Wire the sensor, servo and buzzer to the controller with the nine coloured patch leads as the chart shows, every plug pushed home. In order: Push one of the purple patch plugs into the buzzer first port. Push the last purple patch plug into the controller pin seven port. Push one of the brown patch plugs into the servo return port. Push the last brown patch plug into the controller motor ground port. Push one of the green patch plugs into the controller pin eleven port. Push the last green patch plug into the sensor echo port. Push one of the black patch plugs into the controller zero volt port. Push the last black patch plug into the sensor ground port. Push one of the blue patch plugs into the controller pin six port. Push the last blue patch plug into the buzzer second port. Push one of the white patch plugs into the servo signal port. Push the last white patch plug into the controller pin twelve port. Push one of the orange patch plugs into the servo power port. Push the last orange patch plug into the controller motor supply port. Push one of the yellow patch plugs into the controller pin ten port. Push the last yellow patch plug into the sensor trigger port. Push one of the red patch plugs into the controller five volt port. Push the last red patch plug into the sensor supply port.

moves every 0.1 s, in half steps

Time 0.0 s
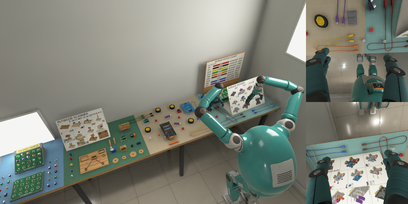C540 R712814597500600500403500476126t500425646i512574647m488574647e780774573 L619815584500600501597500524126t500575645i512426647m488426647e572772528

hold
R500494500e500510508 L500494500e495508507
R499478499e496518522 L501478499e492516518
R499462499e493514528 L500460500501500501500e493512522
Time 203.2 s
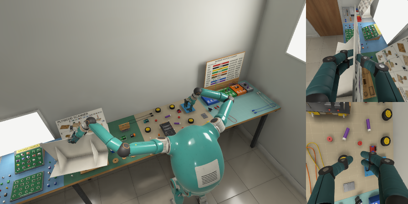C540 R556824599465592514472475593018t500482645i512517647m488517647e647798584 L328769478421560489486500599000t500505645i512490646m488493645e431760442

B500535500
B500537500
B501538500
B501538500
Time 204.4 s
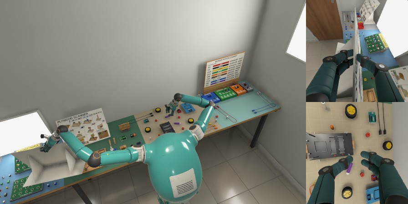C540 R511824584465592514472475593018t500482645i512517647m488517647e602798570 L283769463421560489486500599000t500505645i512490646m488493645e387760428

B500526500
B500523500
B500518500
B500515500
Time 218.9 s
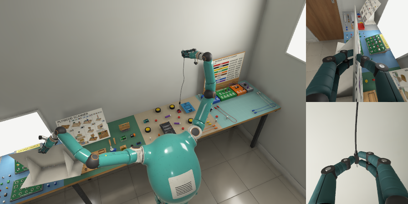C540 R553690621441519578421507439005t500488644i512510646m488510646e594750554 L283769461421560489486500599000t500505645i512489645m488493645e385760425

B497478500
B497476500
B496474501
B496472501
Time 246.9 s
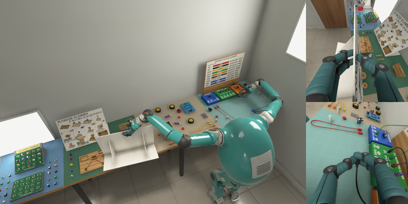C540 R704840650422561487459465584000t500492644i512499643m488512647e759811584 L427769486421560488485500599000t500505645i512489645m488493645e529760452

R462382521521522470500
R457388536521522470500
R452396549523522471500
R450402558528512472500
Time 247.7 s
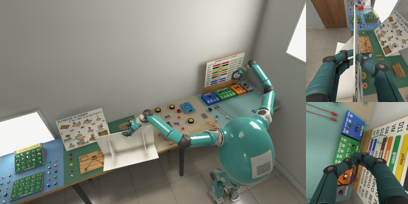C540 R686800670451584524446449567000t500492644i512499643m488512647e738790600 L426769486421560488485500599000t500505645i512490645m488493645e529760452

R473476551549424474500t500524486i500487493m500472485
R479492546545424475500t500526484i500485491m500469483
R481504542545424475500m500469482
R483514537545422475500t500526484m500468482
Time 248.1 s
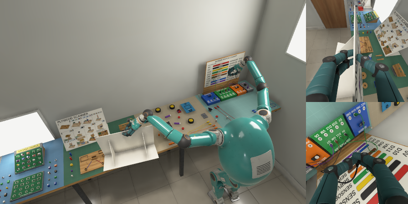C540 R680795681452584526414449506000t500493644i512497642m488512647e724785605 L427769486421560488485500599000t500505645i512489645m488493645e529760452

R483520532544422477500
R480522526545422478500
R478526520545422478500
R472534514544420477500
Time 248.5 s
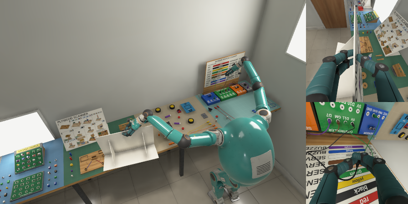C540 R676801688451584525427476436000t500494643i512497642m488513647e715784607 L426769486421560488485500599000t500505645i512489645m488493645e529760452

R469542507542420478500
R459556497538426482500e500532506
R447574486530436489500t500525485m500467481e513552505
R440588473519456494500e525568501
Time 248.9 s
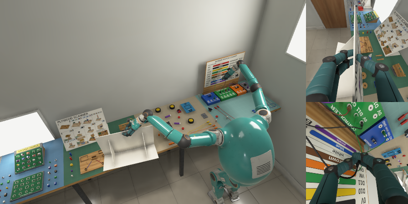C540 R666813688450584521470506405000t500494643i512497642m488513648e714790608 L426769486421560488485500599000t500505645i512489645m488493645e529760452

R438594459509478498500e538572498
R449590444501496499500e553572487
R464582430499508501500
R477578424499514501500
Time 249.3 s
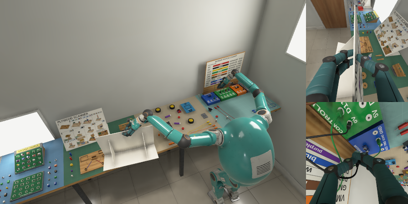C540 R656830679450584520478510403000t500494644i512497642m488513648e724806606 L426769486421561488485500599000t500505645i512489645m488493645e529760452

R489572429499516501500
R498558445500516503500t500524485i500486491m500466480
R502548466499512501500
R502532487499508501500
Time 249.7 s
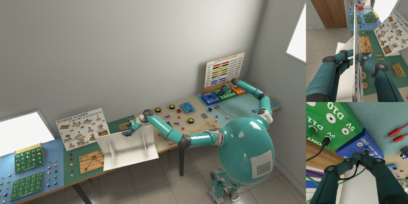C540 R654846665452584526466510407000t500494643i512496642m488513648e735813600 L427769486421560488485500599000t500505645i512489645m488493645e529760452

R502516496
hold
hold
hold
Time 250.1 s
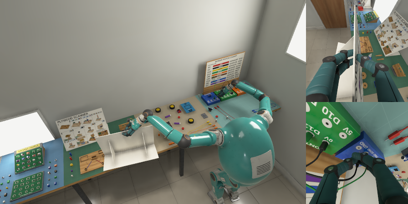C540 R654848664452584527464510407000t500494643i512496642m488513648e736814600 L426769486421560488485500599000t500505645i512489645m488493645e529760452

hold
hold
hold
hold
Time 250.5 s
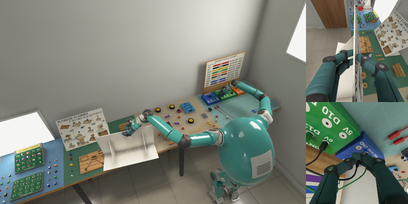C540 R654848664452584527464510407000t500494643i512496642m488513648e736814600 L426769486421560488485500599000t500505645i512489645m488493645e529760452

hold
Rt500523486m500465479
hold
hold
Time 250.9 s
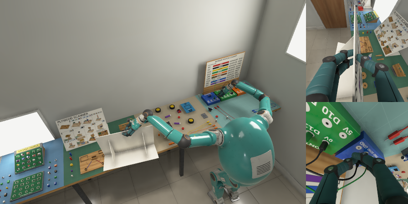C540 R654848664452584527464510407000t500494643i512496642m488513648e736814600 L426769486421560488485500599000t500505645i512489645m488493645e529760452

hold
hold
hold
hold
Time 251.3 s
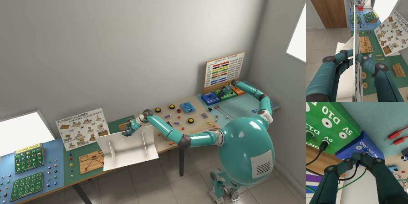C540 R654848664452584527464510407000t500494643i512496642m488513648e736814600 L426769486421560488485500599000t500505645i512489645m488493645e529760452

hold
hold
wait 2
Rt500523487m500465478
hold
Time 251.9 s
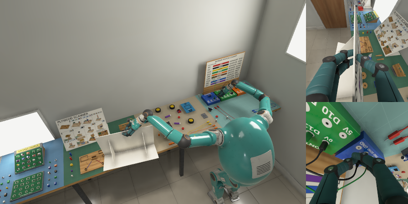C540 R654848664452584527464510407000t500494644i512496641m488513647e736814600 L426769486421560488485500599000t500505645i512489645m488493645e529760452

hold
hold
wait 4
Ri500487492m500464477
hold
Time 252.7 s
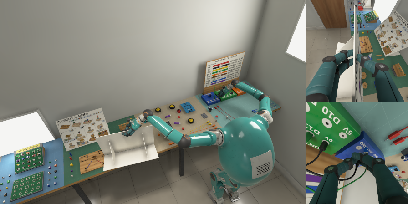C540 R654848664452584527464510407000t500493644i512496641m488512647e736814600 L426769486421560488485500599000t500505645i512489645m488493645e529760452

hold
hold
hold
hold
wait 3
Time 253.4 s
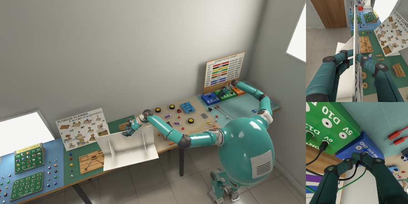C540 R654848664452584527464510407000t500493644i512495641m488512647e736814600 L426769486421560488485500599000t500505645i512489645m488493645e529760452

hold
R500506500508500490500
R497512500515500484500
R496514498515500487500
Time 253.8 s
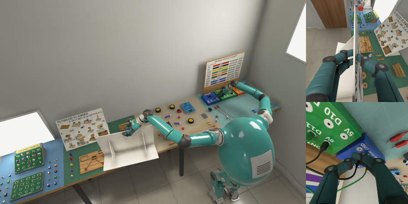C540 R654849664458585531465517408000t500493644i512495641m488512647e736814600 L426769486421560488485500599000t500505645i512489645m488493645e529760452

R497514497510500491500
R500512500t500522488m500463476
R500510500
R500508500
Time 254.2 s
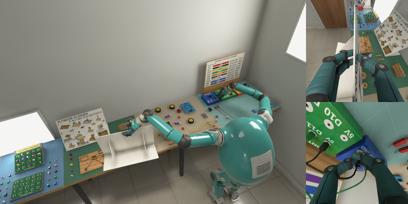C540 R654851664461585535466522409000t500493644i512495641m488512647e735815600 L426769486421560488485500599000t500505645i512489645m488493645e529760452

R501508499
hold
R500506500
hold
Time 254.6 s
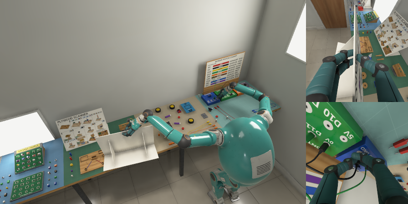C540 R654852664461585535466522409000t500493644i512495641m488512647e736815600 L426769486421560488485500599000t500505645i512489645m488493645e529760452

hold
R500512500
R500520500
R501528501
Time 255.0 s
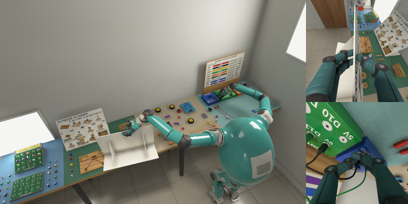C540 R654853664461585535466523409000t500493644i512495641m488512647e736816600 L426769486421560488485500599000t500505645i512489645m488493645e529760452

R501528501
R503530503
R503536503
hold
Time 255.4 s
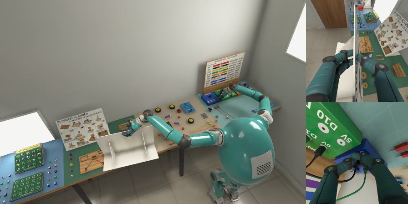C540 R653855664460584536466523409000t500492645i512495641m488511646e736817599 L427769486421560488485500599000t500505645i512490645m488493645e529760452

R503528503t500530480m500472486
hold
hold
hold
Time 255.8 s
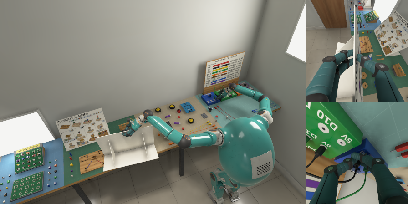C540 R653855664460584536466523409000t500493644i512495641m488512646e736817599 L426769486421560488485500599000t500505645i512489645m488493645e529760452

R503524500
R503518500
R503512500
hold
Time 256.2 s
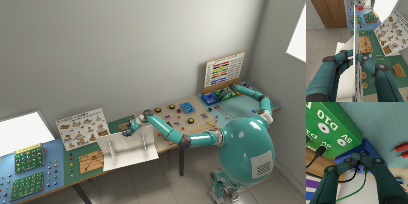C540 R653855664460584536466523409000t500494643i512495641m488512647e736817600 L426769486421560488485500599000t500505645i512489645m488493645e529760452

R503512500
hold
hold
R503508500t500522487i500491494m500477490
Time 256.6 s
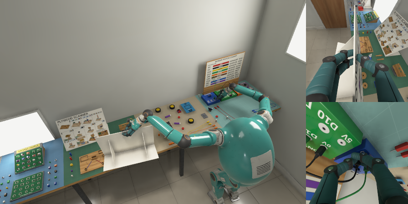C540 R653855664460585536466522409000t500494643i512495641m488512647e736817600 L426769486421560488485500599000t500505645i512489645m488493645e529760452

R503502500t500508496i500497498m500492497
R503500500t500499500i500501500m500501500
R501498501t500498500i500502500m500502500
Rt500497500i500503500m500503500
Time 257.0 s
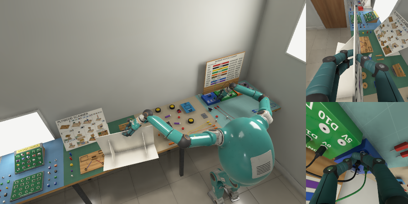C540 R654855664461585535466522409000t500491644i512497642m488515648e735816600 L426769486421560488485500599000t500505645i512489645m488493645e529760452

R501496499t500496499i500504500m500503499
R509478492t500494501i500515503m500505499
R516460485497504503500t500493501i500517504m500504499
R525452480485524513500t500494502i500515505m500501500e529472490
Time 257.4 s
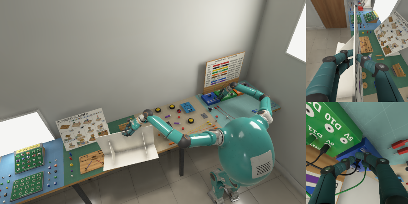C540 R655850663461585535465521409010t500486644i512507644m488519647e738814599 L426769486421560488485500599000t500505645i512489645m488493645e529760452

R530458476472546526500i500509503m500498500
R528472477460562533500i500505502
R525488480454568536500
R528494480450572537500
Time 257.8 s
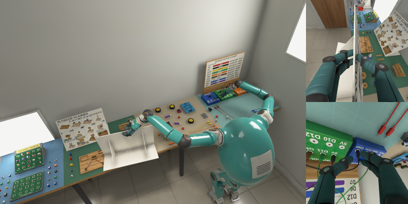C540 R661844658455584531429487431017t500483645i512516647m488518647e745811596 L426769486421560488485500599000t500505645i512489645m488493645e529760452

R532496479447572537500i500501500
R535498476446570536500
R539498475445568534500
R545498473443566533500e546482464
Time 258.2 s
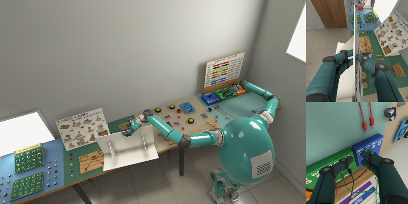C540 R668843652447582524415449488017t500483645i512517647m488517647e753811589 L426769486421560488485500599000t500505645i512489645m488493645e529760452

R551500467440564530500
R560500462438562529500
R566500457436560528500
R564502458444548524500
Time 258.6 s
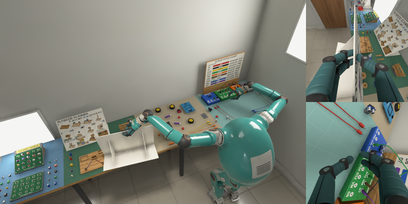C540 R681843644438577515438441551017t500483645i512517647m488517647e764805578 L426769486421560488485500599000t500505645i512489645m488493645e529760452

R563502459452536519500e539444448
R561502461458530516500e528432450
R553500466468520513500e518434460
R544502471478508509500e510460472
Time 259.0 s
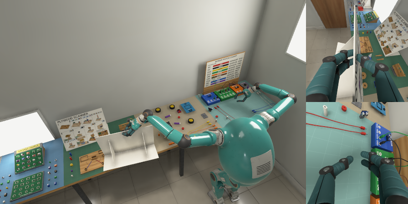C540 R693843635431572507460454579017t500483645i512517647m488517647e771791568 L426769486421560488485500599000t500505645i512489645m488493645e529760452

R537502475485504508500e511490476
R537502475488502508500e518520473
R538502474487502506500e521540473
R544502471487502506500e521548470
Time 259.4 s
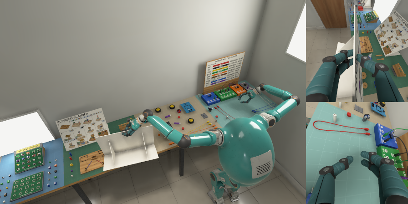C540 R701843630427569501464460585017t500483645i512517647m488517647e774794562 L426769486421560488485500599000t500505645i512489645m488493645e529760452

R567506455488496511500e528558453 Le500500500
R592512438488490516500e530564438
R604518430489486518500e524560437
R600526431488486516500e515550448
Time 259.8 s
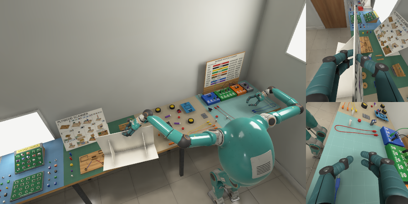C540 R718844617420560492464464586018t500483645i512517647m488517647e780807549 L427769486421560488485500599000t500505645i512489645m488493645e529760452

R588532439489488515500e511534458
R573534450492490512500e506526471
R547536468495492507500
R523534484497496503500
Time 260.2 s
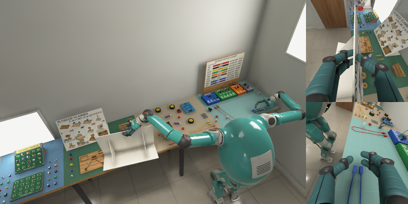C540 R734851606416552483461465585018t500483645i512517647m488517647e782813542 L427769486421560488485500599000t500505645i512489645m488493645e529760452

R509524492497498500500
hold
hold
hold
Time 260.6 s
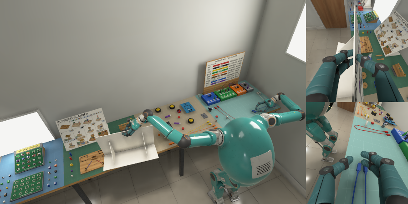C540 R735854605416552482461466585018t500483645i512517647m488517647e782815542 L426769486421560488485500599000t500505645i512489645m488493645e529760452

R508512512500508500500
R516524523500516500500
R517536525499518501500
R513542520500516500500
